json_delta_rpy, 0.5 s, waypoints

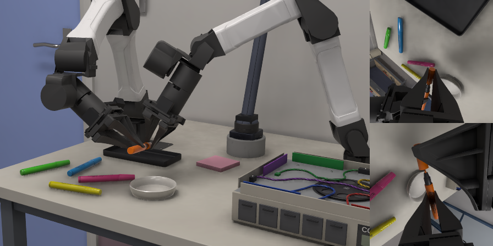R 360 -97 90, -11 78 -62, -32 57 76, 14. L 281 -115 77, 36 -39 -85, -17 87 -46, 13. Camera 1412 605 452, -85 -47 -24, -49 87 1

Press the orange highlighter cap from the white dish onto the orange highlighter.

{"right": {"position": {"x": -1.8, "y": 0.3, "z": -0.4}, "rotation": {"roll": 0.3, "pitch": 0.5, "yaw": 0.0}, "grip": 0.05}, "left": {"position": {"x": 13.6, "y": 5.8, "z": 3.5}, "rotation": {"roll": 0.0, "pitch": 0.6, "yaw": 0.4}, "grip": 0.04}}
